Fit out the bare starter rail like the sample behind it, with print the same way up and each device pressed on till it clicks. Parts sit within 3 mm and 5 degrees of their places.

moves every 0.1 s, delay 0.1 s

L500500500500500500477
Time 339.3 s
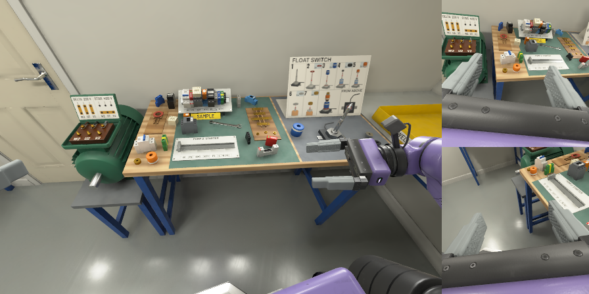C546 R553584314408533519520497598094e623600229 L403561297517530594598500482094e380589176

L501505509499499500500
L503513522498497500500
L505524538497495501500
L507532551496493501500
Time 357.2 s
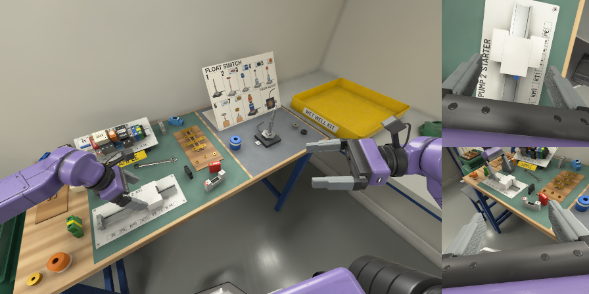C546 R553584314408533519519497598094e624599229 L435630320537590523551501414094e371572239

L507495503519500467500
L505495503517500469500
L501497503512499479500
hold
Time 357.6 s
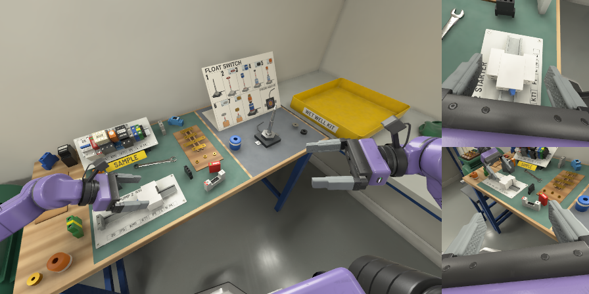C546 R553584314408533519519497598094e623599230 L437629321568562540551500414094e367580225

L500500501
hold
hold
L503507502
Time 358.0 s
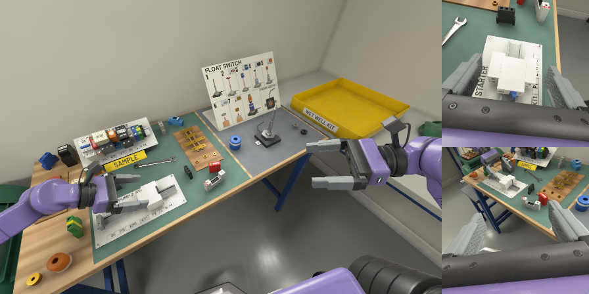C546 R553584314408533519520497598094e623599229 L437628322570557542551501414094e367581222

L506515504500501499500
L506521504
L503522502
L501522501
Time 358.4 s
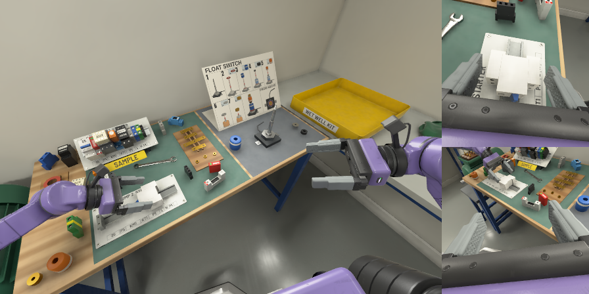C546 R553584314408533519520497598094e623599229 L438634323571557542550500414094e367583225

L500521500
L500515500
L500509500500500500460
L500503500500500500460
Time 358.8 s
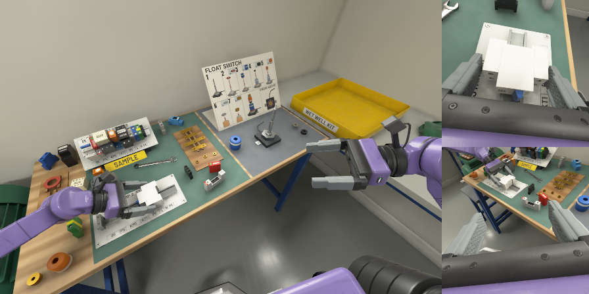C546 R553584314408533519520497598094e624599229 L439641323571556542550500414094e368585226

L500501500500500500460
L500500500500500500490
L499498499500500501490
L497490498497500505490
L494481496494500510500
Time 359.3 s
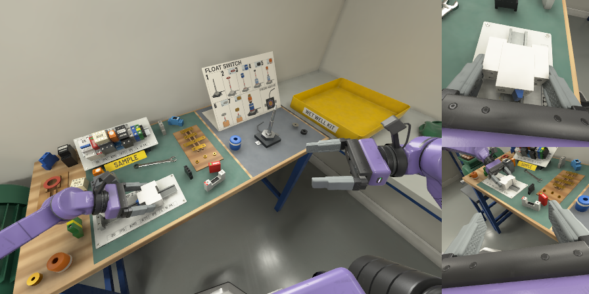C546 R553584314408533519520497598094e623599229 L439641323571557542550500414084e368585226

L489482493489500518500
L484489489485500526500
L480495488482500531500e502481520
L478496488481500533500
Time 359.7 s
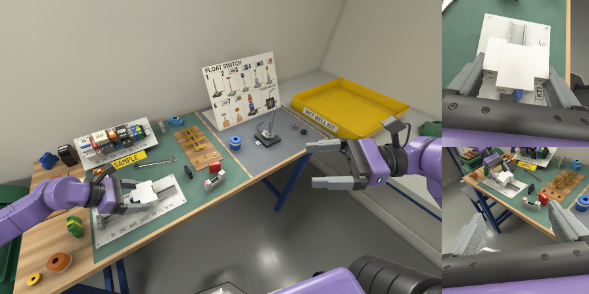C546 R553584314408533519520497598094e623599229 L435636320558574533550500414084e368579228

L477496488481499533500
L476494487481499533500
L477493487481499532500
L477492486481500532500
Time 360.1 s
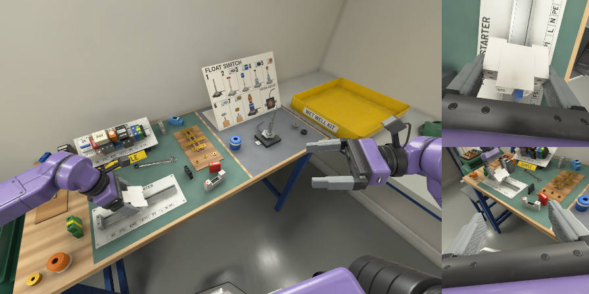C546 R553584314408533519520497598094e624599229 L427635316522597513551500414084e370571238

L477491486481500533500
L478490486481500533500
L478490486481500533500
L479491487481500531500
